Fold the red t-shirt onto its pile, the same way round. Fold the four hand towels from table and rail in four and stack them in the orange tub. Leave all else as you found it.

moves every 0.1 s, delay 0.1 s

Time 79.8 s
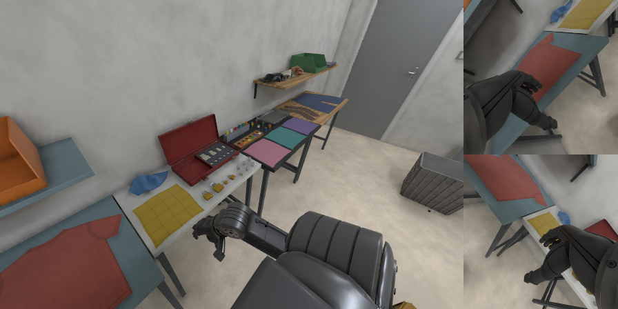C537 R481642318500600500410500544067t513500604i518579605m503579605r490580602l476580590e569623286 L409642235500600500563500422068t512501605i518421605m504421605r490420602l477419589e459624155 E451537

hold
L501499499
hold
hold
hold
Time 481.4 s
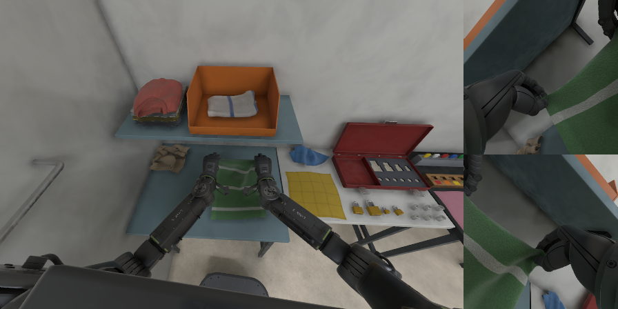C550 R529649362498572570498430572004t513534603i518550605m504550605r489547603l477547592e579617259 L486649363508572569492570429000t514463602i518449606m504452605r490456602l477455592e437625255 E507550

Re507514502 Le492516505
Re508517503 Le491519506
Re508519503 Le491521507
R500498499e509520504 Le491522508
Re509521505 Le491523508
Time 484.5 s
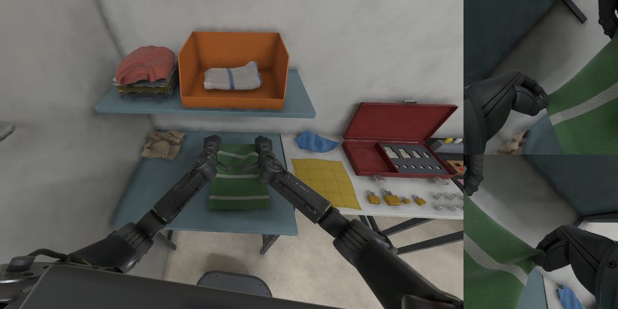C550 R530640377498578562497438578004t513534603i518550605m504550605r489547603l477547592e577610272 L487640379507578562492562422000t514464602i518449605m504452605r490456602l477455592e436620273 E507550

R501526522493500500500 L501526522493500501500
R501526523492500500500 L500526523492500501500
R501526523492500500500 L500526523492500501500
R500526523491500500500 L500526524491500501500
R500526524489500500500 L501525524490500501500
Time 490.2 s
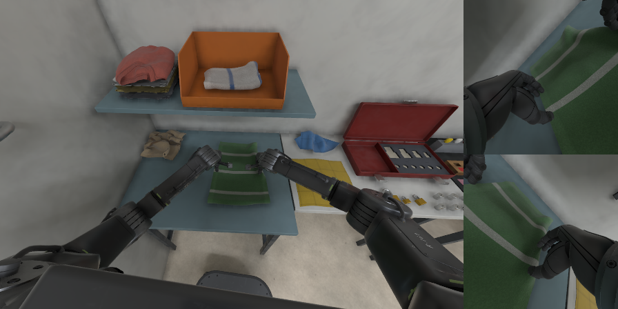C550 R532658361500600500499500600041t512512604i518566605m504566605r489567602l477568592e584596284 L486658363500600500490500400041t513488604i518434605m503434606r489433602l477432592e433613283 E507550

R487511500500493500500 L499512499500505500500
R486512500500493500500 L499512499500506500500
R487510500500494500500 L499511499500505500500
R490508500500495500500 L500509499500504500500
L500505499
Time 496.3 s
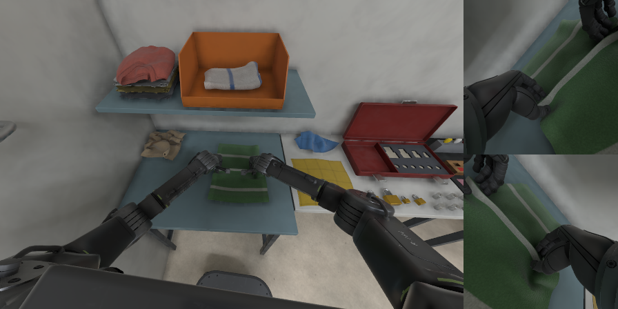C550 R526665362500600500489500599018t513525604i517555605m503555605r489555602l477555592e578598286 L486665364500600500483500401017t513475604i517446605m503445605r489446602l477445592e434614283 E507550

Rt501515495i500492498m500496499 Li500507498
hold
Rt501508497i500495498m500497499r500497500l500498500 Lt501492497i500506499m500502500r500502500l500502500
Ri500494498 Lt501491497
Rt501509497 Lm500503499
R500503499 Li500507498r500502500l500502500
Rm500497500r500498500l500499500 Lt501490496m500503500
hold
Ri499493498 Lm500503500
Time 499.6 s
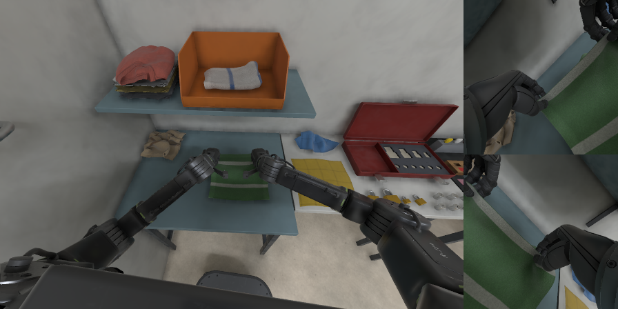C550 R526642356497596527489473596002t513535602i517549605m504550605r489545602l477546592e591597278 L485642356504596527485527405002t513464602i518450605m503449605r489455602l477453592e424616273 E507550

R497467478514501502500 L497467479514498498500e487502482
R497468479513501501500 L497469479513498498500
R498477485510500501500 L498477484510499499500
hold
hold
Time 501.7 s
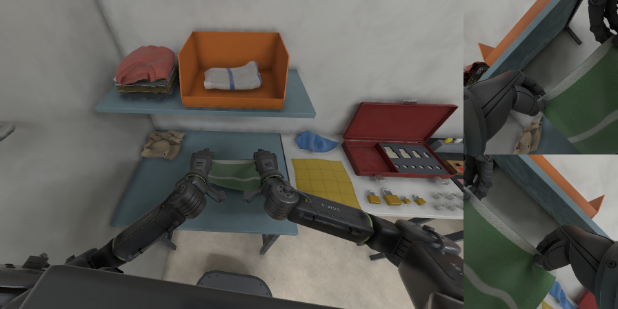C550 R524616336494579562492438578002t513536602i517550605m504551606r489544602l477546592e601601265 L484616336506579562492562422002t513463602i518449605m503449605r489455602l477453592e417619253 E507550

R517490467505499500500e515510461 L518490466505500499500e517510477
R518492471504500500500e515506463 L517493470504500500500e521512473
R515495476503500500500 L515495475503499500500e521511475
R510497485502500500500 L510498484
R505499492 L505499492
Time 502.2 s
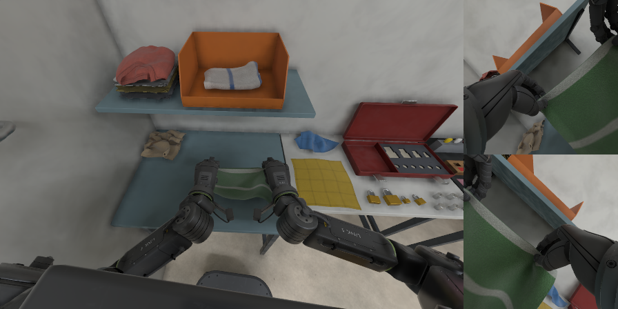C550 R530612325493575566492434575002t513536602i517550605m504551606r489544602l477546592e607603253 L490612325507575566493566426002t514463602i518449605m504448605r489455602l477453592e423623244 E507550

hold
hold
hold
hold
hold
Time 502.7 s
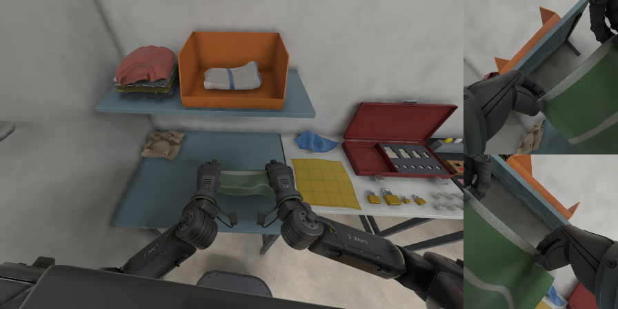C550 R531612324493575566492433574002t513536602i517550605m504551606r489544602l477546592e607602252 L491612324506574567493567426002t514463602i518449605m504448605r489455602l477453592e424624243 E507550

hold
L499500499
hold
hold
hold
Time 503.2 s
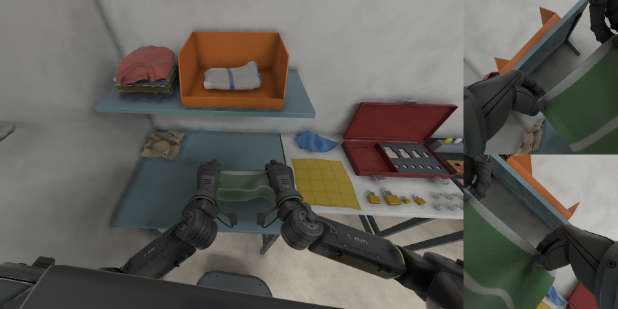C550 R531612324493575566492433574002t513536602i517550605m504551606r489544602l477546592e607602252 L491612324506574566493567426002t514463602i518449605m504448605r489455602l477453592e424624243 E507550

hold
L500500499
hold
hold
hold
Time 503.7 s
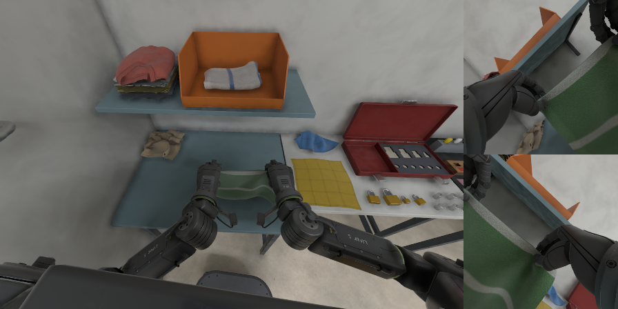C550 R531612324493575566492433574002t513536602i517550605m504551606r489544602l477546592e607602252 L491612324506574566493567426002t514463602i518449605m504448605r489455602l477453592e424624243 E507550

hold
hold
hold
hold
hold
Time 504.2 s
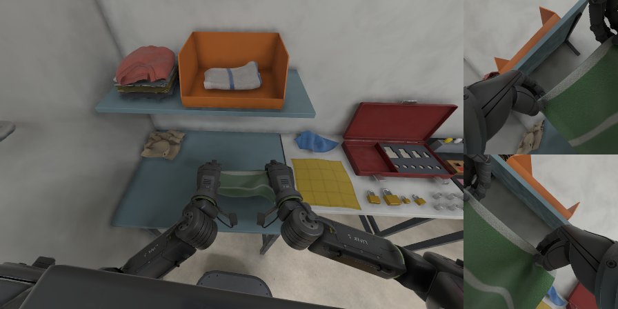C550 R531612324493575566492433574002t513536602i517550605m504551606r489544602l477546592e607602252 L491612324506574566493567426002t514463602i518449605m504448605r489455602l477453592e424624243 E507550

hold
hold
hold
hold
hold
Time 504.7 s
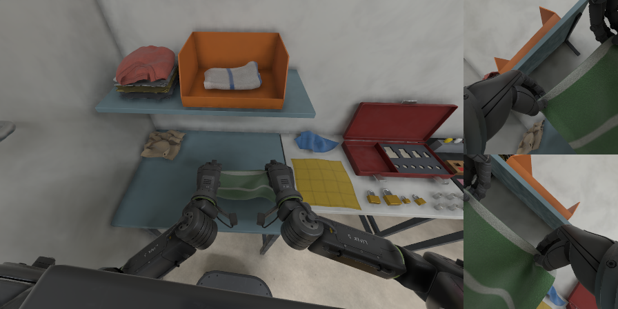C550 R531612324493575566492433574002t513536602i517550605m504551606r489544602l477546592e607602252 L491612324506574566493567426002t514463602i518449605m504448605r489455602l477453592e424624243 E507550

hold
hold
hold
hold
hold
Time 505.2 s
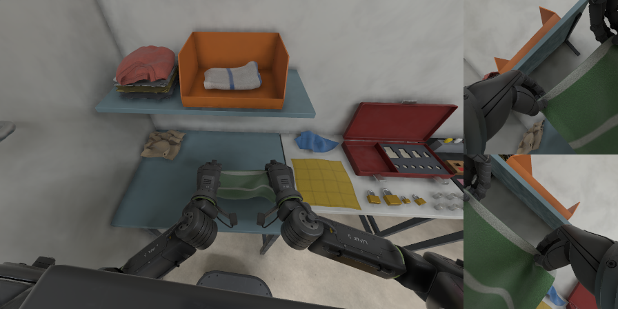C550 R531612324493575566492433574002t513536602i517550605m504551606r489544602l477546592e607602252 L491612324506574566493567426002t514463602i518449605m504448605r489455602l477453592e424624243 E507550

hold
hold
hold
hold
hold
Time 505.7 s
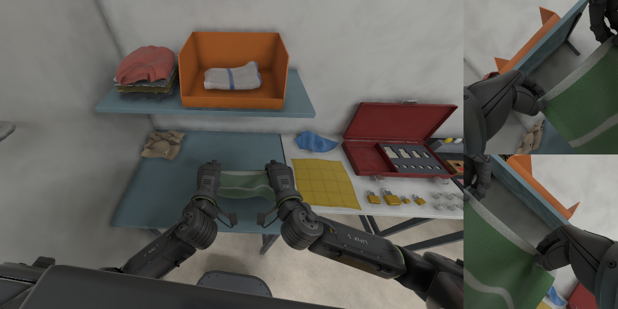C550 R531612324493575566492433574002t513536602i517550605m504551606r489544602l477546592e607602252 L491612324506574566493567426002t514463602i518449605m504448605r489455602l477453592e424624243 E507550

B500497504
B499489514
B497480526
B497471536
B496463546
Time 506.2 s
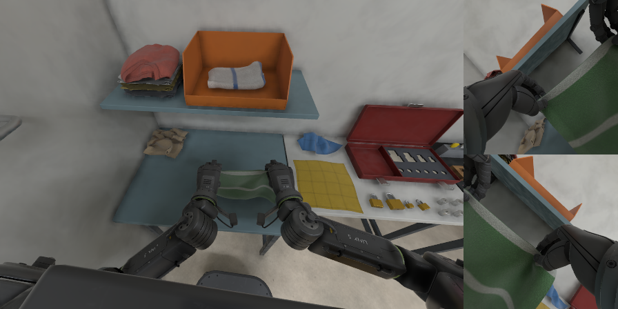C550 R531612324493575566492434574002t513536602i517550605m504551606r489544602l477546592e609602251 L491613324507575566493567426002t513463602i518449605m504448605r489455602l477453592e425623243 E507550

B496456555
B496451563
B496446569
B496443573
B496440576
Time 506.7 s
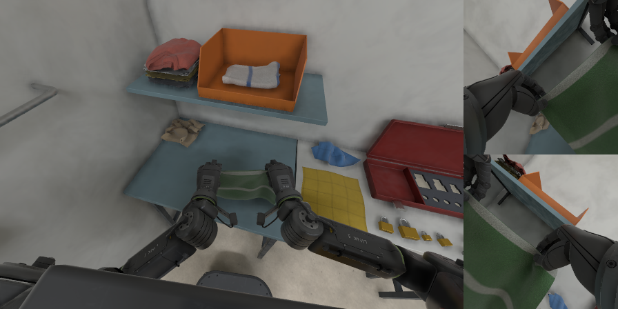C550 R531612324493575566492433574002t514536602i517550605m504551606r489544602l477546592e608602252 L491612324506574566493567426002t513463602i518449605m504448605r489455602l477453592e424624244 E507550

B496439577
B496440576
B496442574
B496445570
B496450564
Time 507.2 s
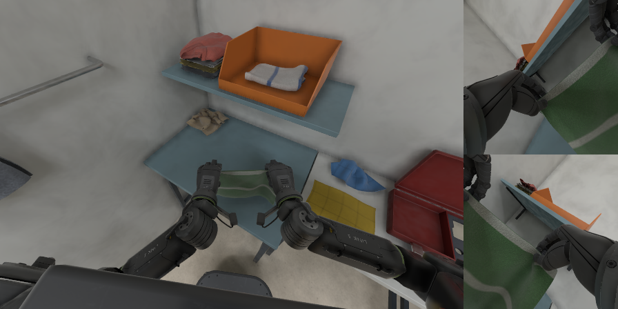C550 R531612324493575566492433574002t515536602i517551605m504550605r489544602l477546592e607602252 L491612324506574567493567426002t513463602i518449605m504448605r489455602l477453592e424624244 E507550

B497456556
B497463548
B497470538
B497479527
B498487516
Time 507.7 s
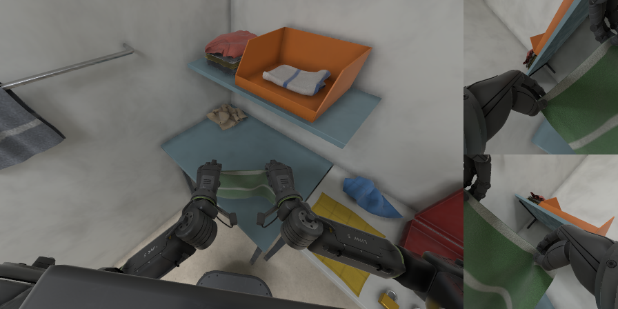C550 R530612324493575566492433574002t515536602i517551605m504550605r489544602l477546592e607602253 L490612324506574566493567426002t512463602i518449605m504448605r489455602l477453592e423623243 E507550

hold
hold
hold
hold
hold
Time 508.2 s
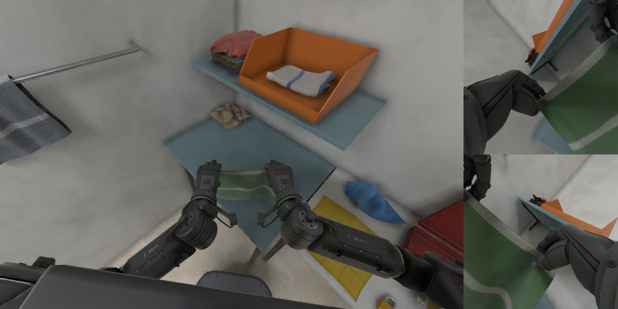C550 R531612324493575566492433574002t515536602i517551605m504550605r489544602l477546592e608602252 L491613324506574566493567426002t512463602i518449605m504448605r489455602l477453592e424624243 E507550

hold
hold
hold
hold
hold
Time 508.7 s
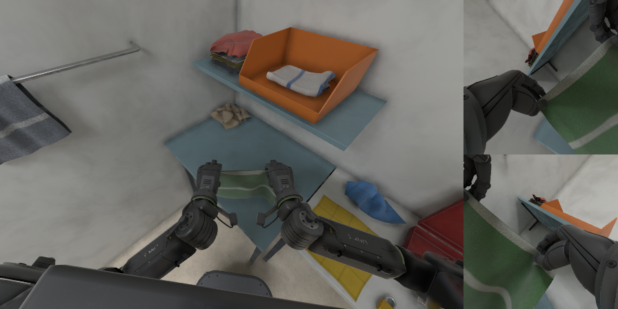C550 R531612324493575566492433574002t515536602i517551605m504550605r489544602l477546592e607602252 L491612324506574566493567426002t512463602i518449605m504448605r489455602l477453592e424624243 E507550

hold
hold
hold
hold
hold
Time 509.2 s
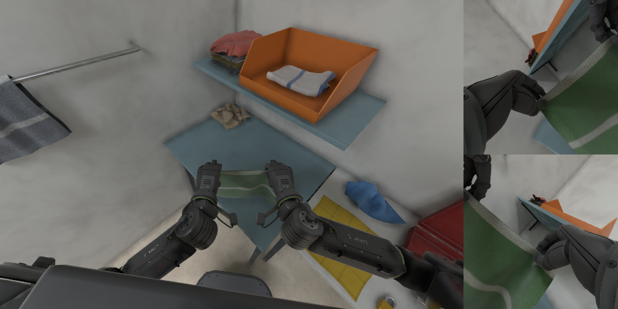C550 R531612324493575566492433574002t515536602i517551605m504550605r489544602l477546592e607602252 L491612324506574566493567426002t512463602i518449605m504448605r489455602l477453592e424624243 E507550

hold
hold
hold
hold
hold
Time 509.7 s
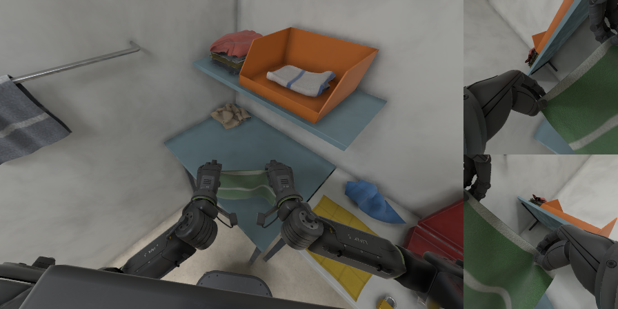C550 R531612324493575566492433574002t515536602i517551605m504550605r489544602l477546592e607602252 L491612324506574566493567426002t512463602i518449605m504448605r489455602l477453592e424624243 E507550

hold
hold
hold
hold
R500504499 L500504499
R501510499499500500500 L501509500499500500500
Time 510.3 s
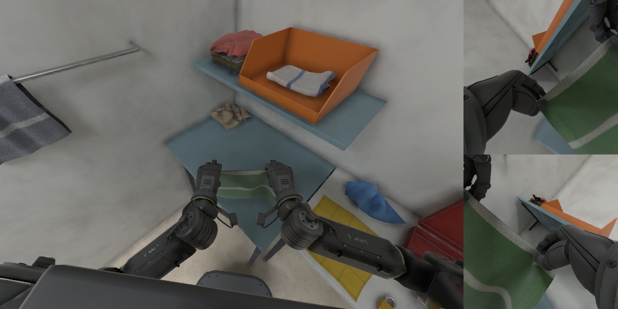C550 R531612324493575566492433574002t515536602i517551605m504550605r489544602l477546592e607602252 L491612324506574566493567426002t512463602i518449605m504448605r489455602l477453592e424624243 E507550

R502517500498500500500 L502516501498501500500
R504521503497500500500 L503520503497501500500
R504522507497500500500 L503522507496501501500
R503522512497500499500 L503521512
R501520517497500499500 L501520518496500500500
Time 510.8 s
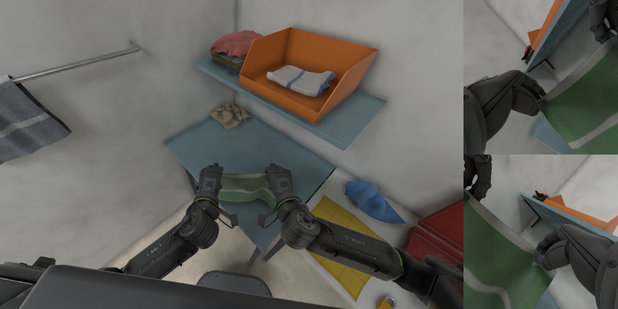C550 R532619325493577564492436576002t515536602i517551605m504550605r489544602l477546592e607603250 L492620325507577564492564424002t512464602i518450605m504448605r489455602l477453592e424624243 E507550

R500518522496500499500 L499518522496500500500
R499517524496500500500e494500515 L499517523496500500500
R499516524495499500500 L499516524495501500500
R499515524495499500500 L499516524495501501500e501498521
R500514524495499499500 L499515524495501501500e501497522
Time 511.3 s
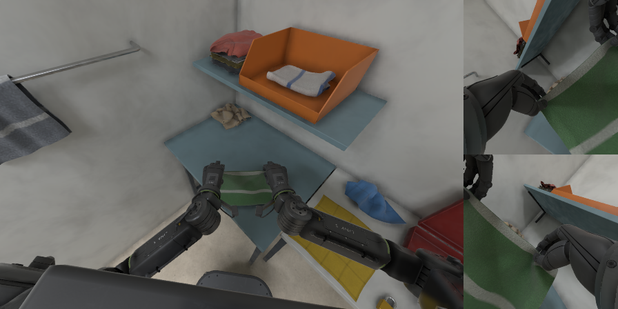C550 R532627334493580559491440580002t515536602i517551605m504550605r489544602l477546592e605603255 L492627334507580559491560420002t512464602i518450605m504448605r489455602l477453592e425624249 E507550

R500515524495499499500 L499515524495501501500
R500515523494499499500 L499515524495501500500
R499516523494499499500 L500515523494501500500
R500516523494499499500 L500516523494500501500
R500517523494499499500 L500517522494500501500
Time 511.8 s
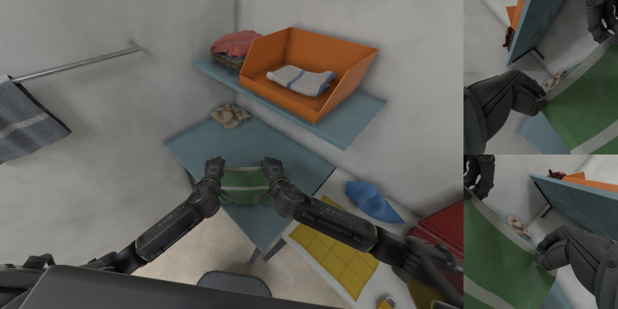C550 R532634344494585553490447584002t515536602i517550605m504550605r489544602l477546592e601603261 L492634344507585553490553416002t512464602i518450605m504448605r489455602l477453592e427623257 E507550

R500517522494500499500 L499517522494500501500
R500517521494500500500 L499517522494501501500
R500518521494500500500 L500518521493501501500
R500518521494499499500 L500518521493501500500
R500519521494499499500 L500519521493501500500
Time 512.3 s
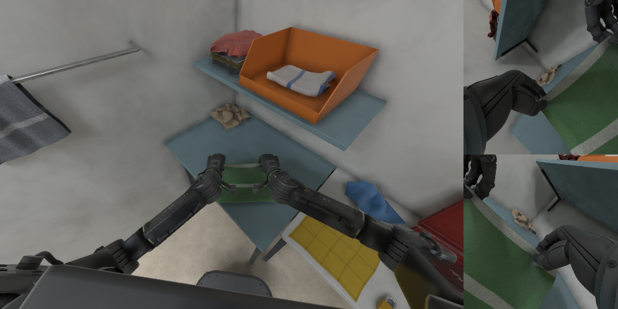C550 R532642353494589545489454588002t515536602i517550605m504550605r489544602l477546592e597603267 L492642353505589545488545412002t512464602i518450605m504448605r489455602l477453592e429622264 E507550

R499518521494499499500e487495519 L499519521494500501500
R500519521493500499500 L499519521494500501500
R500518522493500499500 L500519521494500501500
R500519521493500499500 L500519521493501501500
R499519521492499499500 L500518522492501501500e508491524
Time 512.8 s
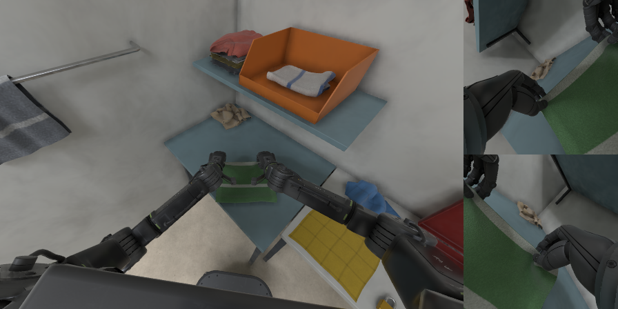C550 R532650361495593537488463592002t515536602i517550605m504550605r489544602l477546592e591601274 L492650361505593537487537408002t512464602i518450605m504449605r489455602l477453592e433620271 E507550

R499519522491499499500 L499518522491501501500e508490526
R500519522490499498500 L500519522490501501500e510489527
R500518522489499498500 L500518522489501501500
R500516522489499498500 L500517522489501502500
R500515523489499498500 L500515522489501502500
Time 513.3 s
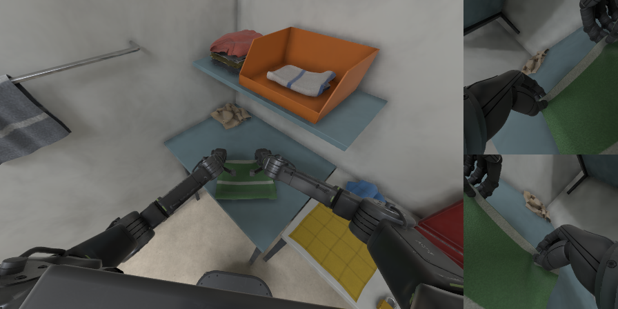C550 R532657369496597525486474596002t515536602i517550605m504550605r489544602l477546592e585599281 L492657369504597526486526405003t513464603i518450605m504449605r489455602l477453592e436617279 E507550

R500512520490499499500 L500512520490501502500t502488495
R500507517492500499500 L500508517492500501500
R500503510 L500504511i499509497
R500500505 L500501505497500500500
hold
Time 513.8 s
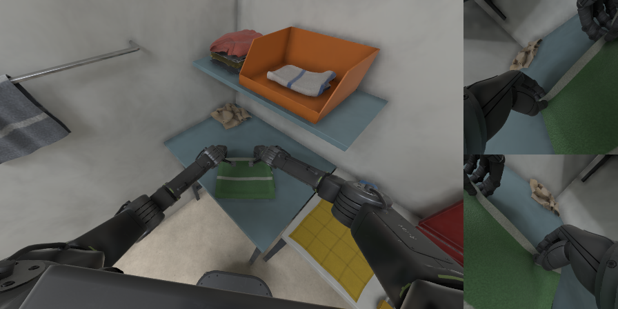C550 R532662376498599513485487598002t515535602i517550605m504549605r489544602l477546592e575594288 L492662376502599513484513402003t513465603i518450605m504449605r489455602l477453592e442612288 E507550

Li499509497
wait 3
R500499499i500490497
R500498500t499507498i500493498m500497499r500502500l500502500 L500498500t502492497i500506498m500503499r500499500l500498500
Rt498497501i500499500m500501500r500507500l500505500 Lt501503500i500500499m499500500r500494500l500494500
R500497501t497492502i500502500m500503500r500508500l500507500 L500497501t500508501i500498500m500499500r500493500
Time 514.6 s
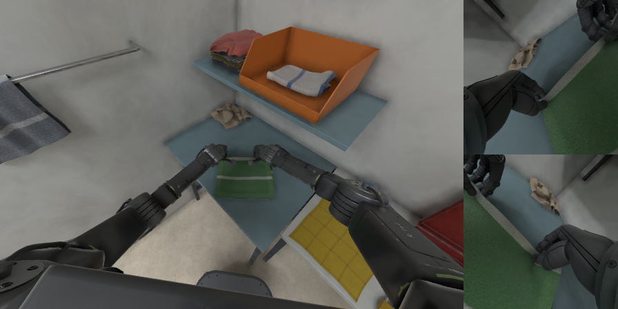C550 R532662377498599512485488598003t515534603i518550605m504550605r489546602l477548592e574594289 L492662377502599512484512402003t512465603i518450605m504449605r489453602l477451592e442611289 E507550

R500497501t497487501i500507500m500507500r500508499l499510500 L500497501t500513501i500493500m500494500r500491500l500493500
R500497501t498491501i500503500m500502500r500503500l500504500 L500497502t500510502i500496501m500497501r500496500
R500497501t499492500i500506500m500506500r500507500l500507500 Lt500508501i500494500m500494500r500494500l500493500
L500498501i500497500m500497500
hold
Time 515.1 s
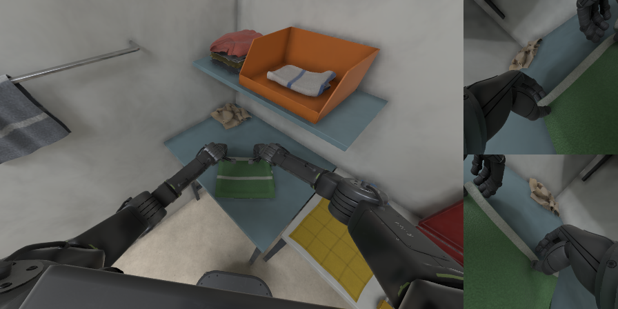C550 R532661378498599512485488598020t512523604i518555605m504555605r489555602l477557592e574593290 L492661378502599512484512402021t512478605i518444605m503444605r489444602l477443592e443611289 E507550

Rt500499500m500501500
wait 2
R500497499e497494503 L500496499e501496501
R500490499e497488503 L500490499e501489501
R500481499e498480502 L500481499e501481501
R500473498e499475501 L500473498e500475501
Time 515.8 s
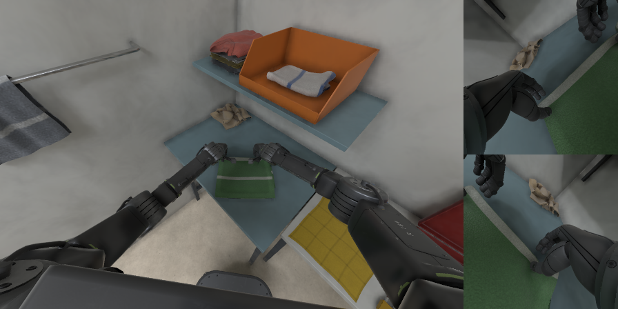C550 R532661378498599512485488598024t512521604i518557605m504558605r489558602l477560592e574592290 L492661378502599512484512402024t512479605i518442605m503442605r489442602l477441592e443609289 E507550

R500470498e499472501 L500470498e500472501
R500472498e497472501 L499472498e502471501
R500479499e496478501 L499480499e503477501
Le503486501
hold
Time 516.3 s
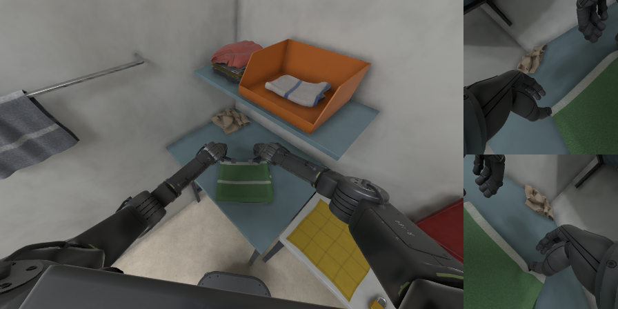C550 R532661378498599512485487598024t512521604i518557605m504558605r489558602l477560592e574592290 L492661378502599512484512402024t512479605i518442605m503442605r489442602l477440592e443610289 E507550

hold
hold
hold
Re496508496
Re492516491
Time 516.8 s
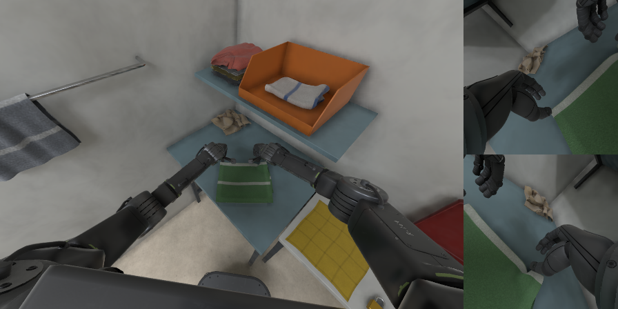C550 R532661378498599512485488598024t512521604i518557605m504558605r489558602l477560592e574593290 L492661378502599512484512402024t512479605i518442605m503442605r489442602l477440592e443610289 E507550

Re488523486
Re484525485
Re481524485
Re478523485
Re476521486
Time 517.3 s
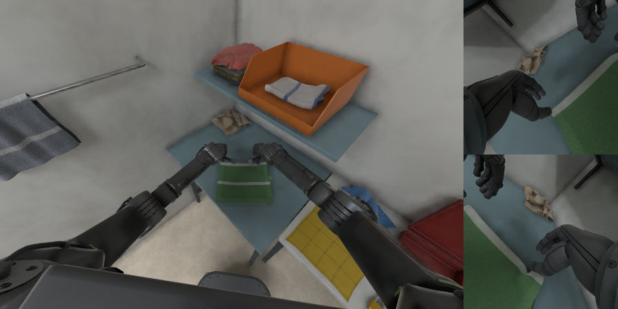C550 R532661378498599512485488598024t512521604i518558605m504558605r489558602l477560592e568602284 L492662378502599512484512402024t512479605i518442605m503442605r489442602l477440592e443610289 E507550

Re473519487
Re471516488
R501500498e470513490
R502500498e477508493
hold
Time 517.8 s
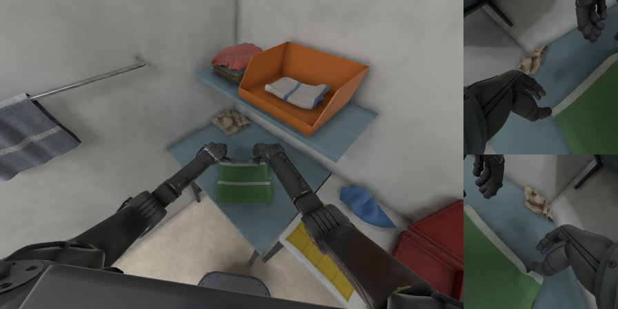C550 R532661378497599512484488598024t512521604i518558605m504558605r489558602l477560592e560608280 L492661378502599512484512402024t512479605i518442605m503442605r489442602l477440592e443610289 E507550

hold
hold
R500499499
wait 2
R502498492500501500500 L500498492500499500500
R504497484500503500500 L499497484500497500500
